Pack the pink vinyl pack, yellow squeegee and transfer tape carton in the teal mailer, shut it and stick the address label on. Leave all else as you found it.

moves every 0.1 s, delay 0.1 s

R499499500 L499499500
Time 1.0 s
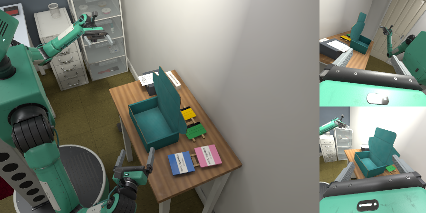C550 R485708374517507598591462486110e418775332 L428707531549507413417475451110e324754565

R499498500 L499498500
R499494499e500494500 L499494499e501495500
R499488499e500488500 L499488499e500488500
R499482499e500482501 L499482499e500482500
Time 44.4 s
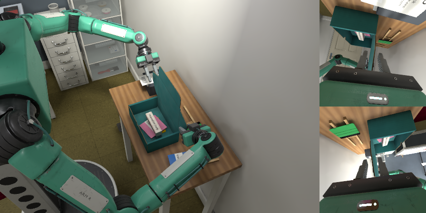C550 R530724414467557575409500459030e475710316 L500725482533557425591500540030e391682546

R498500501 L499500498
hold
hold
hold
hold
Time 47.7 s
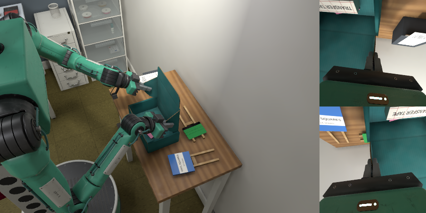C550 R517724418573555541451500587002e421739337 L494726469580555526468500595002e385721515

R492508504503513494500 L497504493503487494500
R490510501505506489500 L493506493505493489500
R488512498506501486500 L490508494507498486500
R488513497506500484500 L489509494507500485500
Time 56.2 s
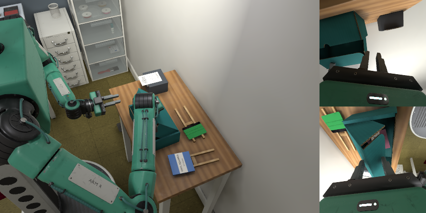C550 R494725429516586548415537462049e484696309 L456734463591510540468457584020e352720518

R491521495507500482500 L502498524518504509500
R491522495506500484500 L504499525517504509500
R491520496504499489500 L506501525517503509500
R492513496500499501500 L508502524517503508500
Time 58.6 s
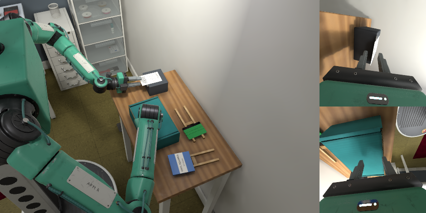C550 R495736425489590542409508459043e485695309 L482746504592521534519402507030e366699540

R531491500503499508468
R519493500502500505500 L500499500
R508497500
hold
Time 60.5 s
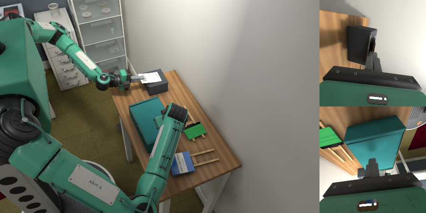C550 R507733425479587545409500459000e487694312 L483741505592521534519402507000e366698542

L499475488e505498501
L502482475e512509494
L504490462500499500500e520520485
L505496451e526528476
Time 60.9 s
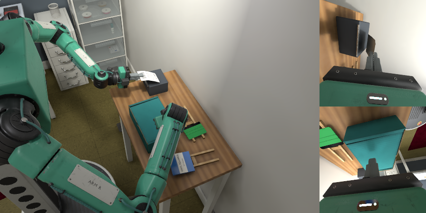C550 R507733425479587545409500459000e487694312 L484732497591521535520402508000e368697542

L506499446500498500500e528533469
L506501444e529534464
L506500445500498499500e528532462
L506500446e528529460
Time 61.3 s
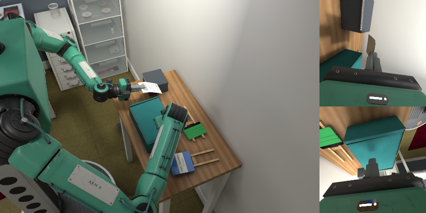C550 R507733425479587545409500459000e487694312 L487732472590521537519402508000e382713526

L505501446500498500500e527527457
L505501445e527524455
L505500446500499500500e525521454
L505502449500499500500e522518455
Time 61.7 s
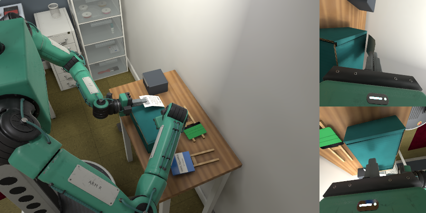C550 R507733425479587545409500459000e487694312 L489732452590521539519402508000e390721512

L504504455500499500500e518514459
L502508468500499500500e511509470
R499499502 L499512481e504506482
R498500509 L497515492e499504492
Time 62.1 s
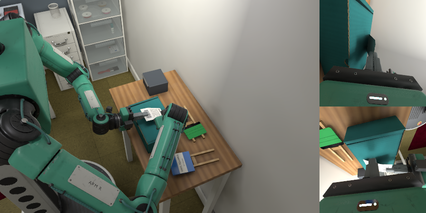C550 R507733425479587545409500459000e487694312 L491736435589521541519402508000e397728494

R497500520 L496516498e497503497
R496501534 L497512500
R495502544 L498508500
R495502539
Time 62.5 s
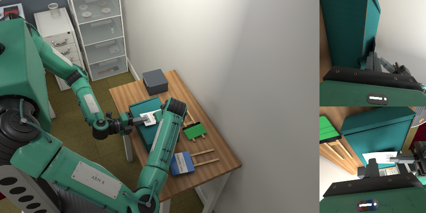C550 R506734438479587545409500459000e490696323 L490741434589521541519402509000e396729493

R496500527
R498499512 L498499500
R498499503
hold
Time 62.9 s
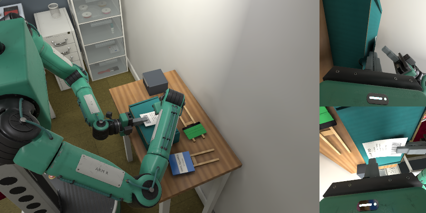C550 R505734445479587545409500459000e490696330 L490742434589521541519402509000e396729493

hold
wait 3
L499499501
hold
hold
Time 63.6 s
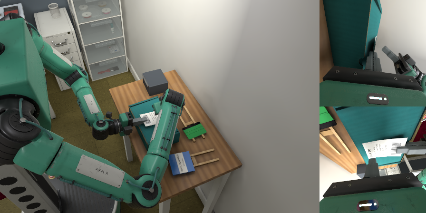C550 R505734445479587545409500459000e490696330 L490742434589521541519402509000e396729493

hold
R499504500
R499509501
R499514501e498502501 L499499500
R499516501
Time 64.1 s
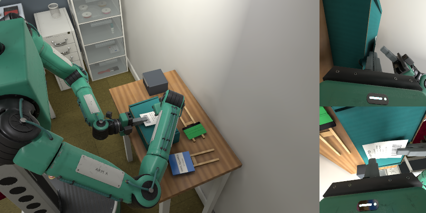C550 R505736445479587545409500459000e490697330 L490742434589521541519402509000e396729493

R499515500
R499512500
R499507500
R499504499
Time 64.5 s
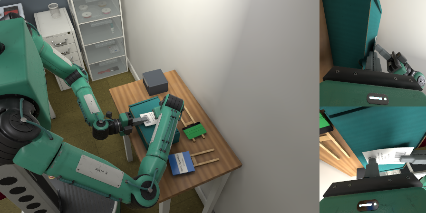C550 R505743445479587546409500459000e489699330 L490741434589521541519402509000e396729493

hold
hold
L499496500500500500515
L499494500
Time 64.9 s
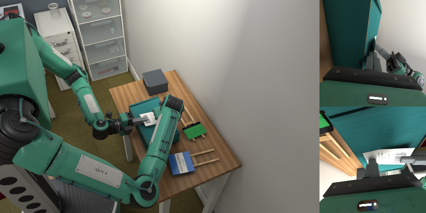C550 R505743445479586546409500459000e489699330 L490741434589521541519402509000e396729493

L499495500
L497497499
R499499500 L489496496
R498494499 L479494492
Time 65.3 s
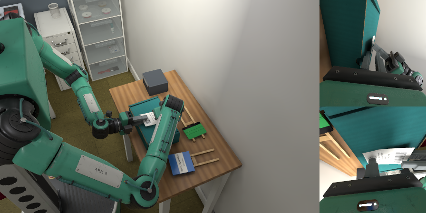C550 R505743445479586546409500459000e489699330 L490740434589521541519402509015e396729494

R495487498 L468491493
R490482496500500500529 L460487498500500500535e483503507
R482487493 L458483511e481499518
R475494490 L463483521e479495525
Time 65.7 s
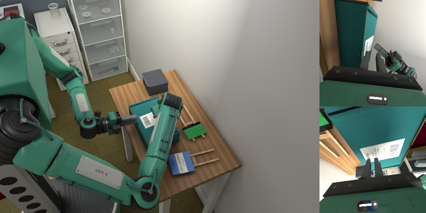C550 R501737443479587546409500459029e489698327 L474735433589521540519402509040e388730496

R474501489 L474487522e483494522
R477503490 L483491515e489495515
R486507494
R494510497 L497498502
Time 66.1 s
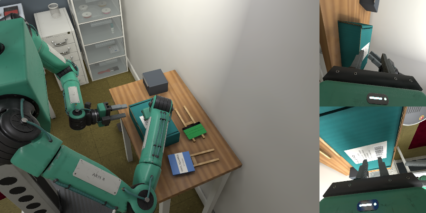C550 R493738439479587546409500459029e487699323 L466731440589521540519402509050e383728503

R498512500
R499511500
R499508500
R499505500
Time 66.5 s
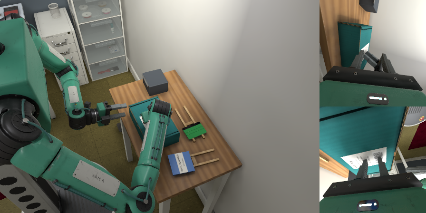C550 R493743439479586546409500459029e485701322 L466731440589521540519402509050e383728504

R499505500
hold
hold
hold
R499490496
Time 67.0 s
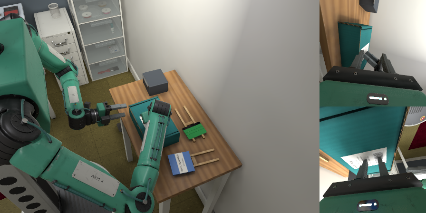C550 R493743439480586546409501459029e485701322 L466731440589521540519402509050e383728504

R500476489499500500531
R502465476
R502465462
R502467456
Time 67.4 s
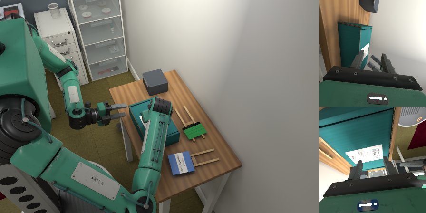C550 R493733432480587546409500459060e486698317 L466731440589521540519402509050e383728504

R503470459
R502478469
R501486481
R500493492
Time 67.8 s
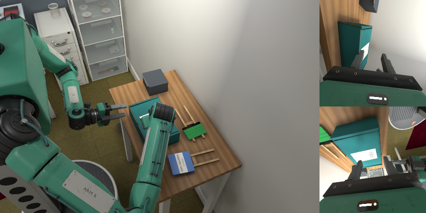C550 R495722416480587546409500459060e485689301 L466731440589521540519402509050e383728504

hold
hold
hold
hold
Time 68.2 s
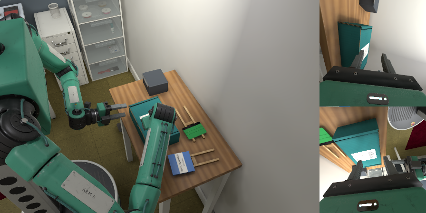C550 R495722416479587546409500459060e485689300 L466731440589521540519402509050e383728504

hold
hold
hold
hold
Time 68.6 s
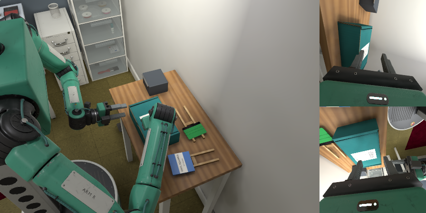C550 R495722416479587546409500459060e485689300 L466731440589521540519402509050e383728504

done
